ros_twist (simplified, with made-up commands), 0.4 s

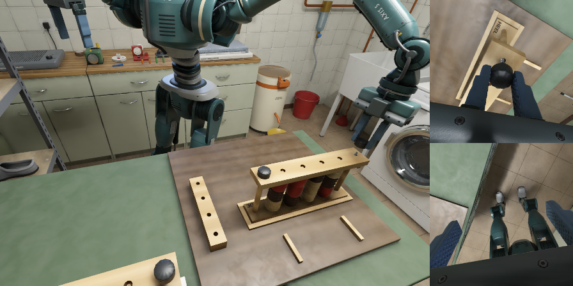R 416 21 383, 0 0 -100, 0 -100 0, 110. L 111 727 216, 13 -5 -99, 34 94 0, 28. Base. Camera 706 691 544, -65 -46 -61, -60 80 4

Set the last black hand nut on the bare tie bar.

right_twist: {linear: {x: 0.000, y: 0.000, z: 0.000}, angular: {x: 0.00, y: 0.00, z: 0.00}}
right_gripper: {position: 0.110}
left_twist: {linear: {x: -0.001, y: 0.001, z: -0.053}, angular: {x: 0.00, y: 0.00, z: 0.00}}
left_gripper: {position: 0.000}
cmd_vel: {linear: {x: 0.000, y: 0.000}, angular: {z: 0.000}}
